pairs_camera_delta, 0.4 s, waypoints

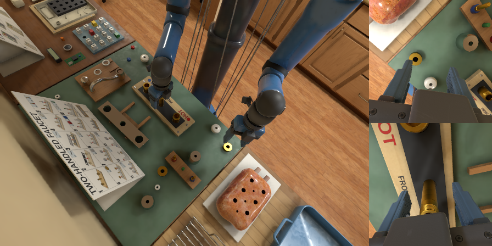R -109 -101 875, -13 40 90, -69 62 -38, 70. L 186 65 717, -23 53 81, -97 -23 -12, 58. Base. Camera 1702, 13 -40 -91

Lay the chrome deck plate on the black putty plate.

R: position x=-48 y=+1 z=-23 rotation rx=+1.6 ry=-3.9 rz=-9.0 grip=-5 | L: position x=+0 y=+0 z=+0 | base forward=+0 left=+0 turn_left=+0.0
